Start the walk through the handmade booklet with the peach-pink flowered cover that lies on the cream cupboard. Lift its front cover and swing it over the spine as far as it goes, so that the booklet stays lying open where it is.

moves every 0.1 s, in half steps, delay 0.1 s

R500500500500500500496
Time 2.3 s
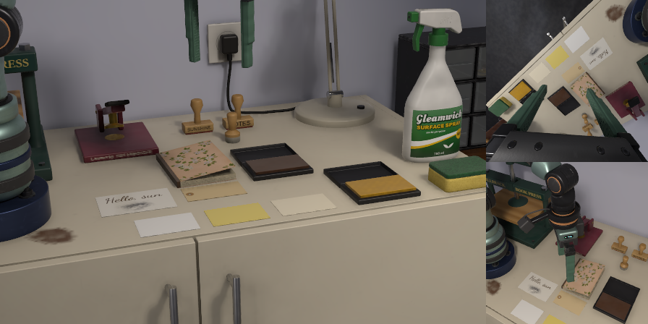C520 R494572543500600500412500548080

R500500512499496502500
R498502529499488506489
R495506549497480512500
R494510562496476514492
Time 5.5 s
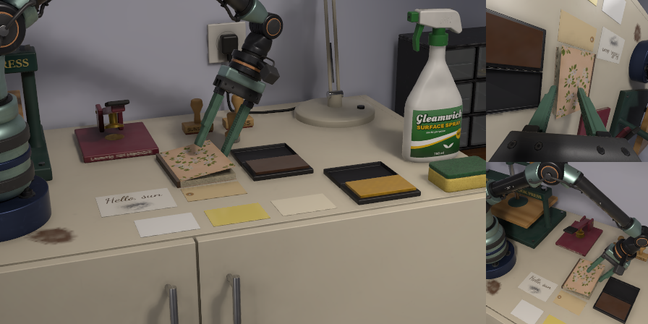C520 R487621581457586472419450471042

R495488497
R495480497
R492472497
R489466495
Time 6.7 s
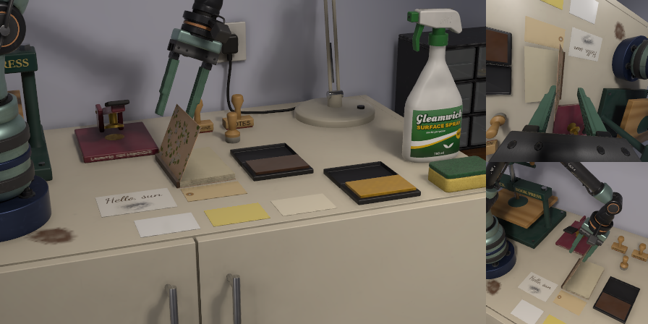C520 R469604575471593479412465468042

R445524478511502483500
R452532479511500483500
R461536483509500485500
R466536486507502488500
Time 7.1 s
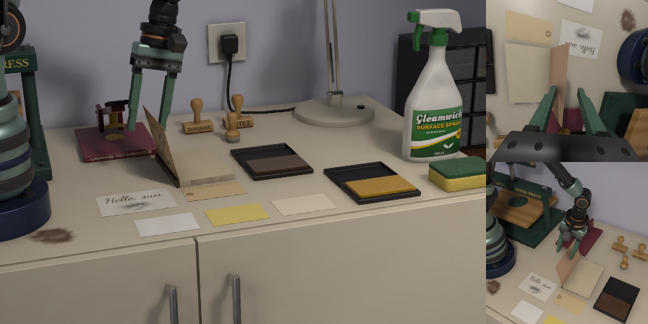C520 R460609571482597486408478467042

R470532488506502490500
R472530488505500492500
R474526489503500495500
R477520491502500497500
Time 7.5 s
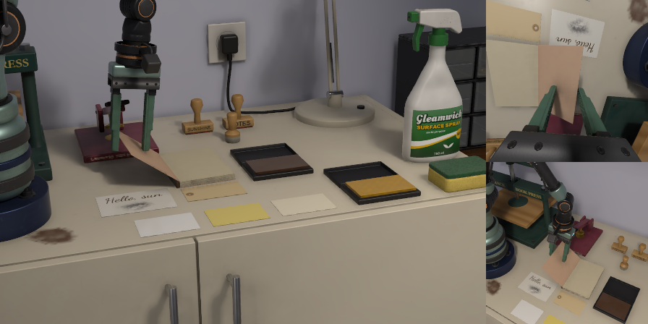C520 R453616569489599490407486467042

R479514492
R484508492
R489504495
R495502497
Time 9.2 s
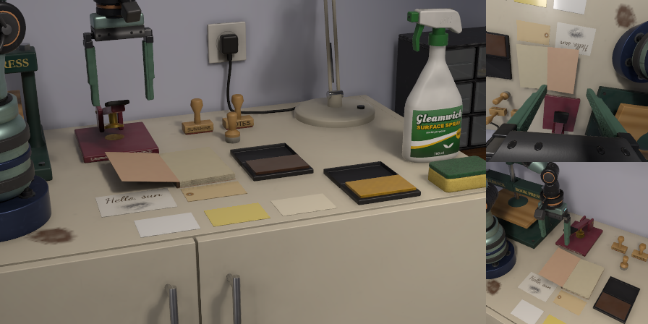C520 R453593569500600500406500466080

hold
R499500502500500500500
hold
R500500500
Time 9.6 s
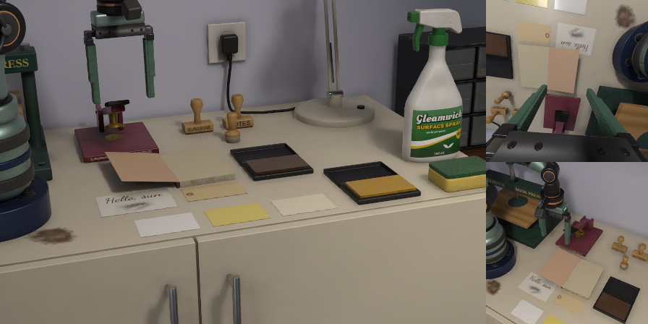C520 R453592569500600500406500466080

hold
hold
hold
hold
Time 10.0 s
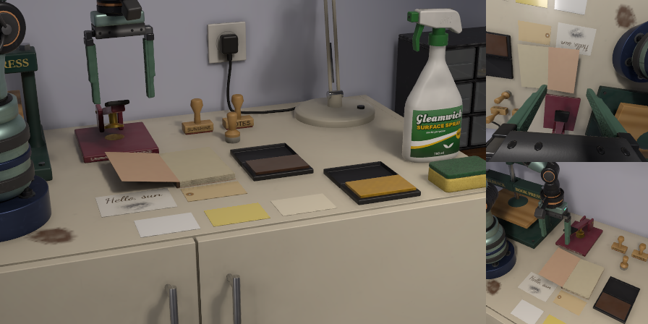C520 R453593569500600500406500466080

hold
hold
hold
hold
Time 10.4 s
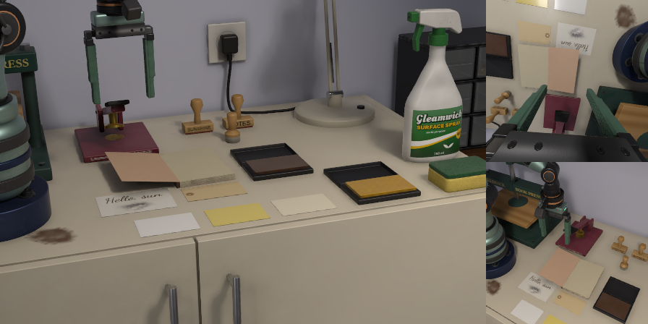C520 R453593569500600500406500466080

done
